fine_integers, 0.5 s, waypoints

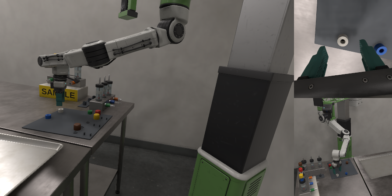R 677 442 69, 0 0 -100, -96 27 0, 66. Base. Camera -314 545 373, 79 -56 -24, -55 -83 12
67727,44185,6871,18979,-25028,53,6583,0,0,0

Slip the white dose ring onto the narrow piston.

67743,44141,2216,18983,-25015,25,3683,-10,-4,-1
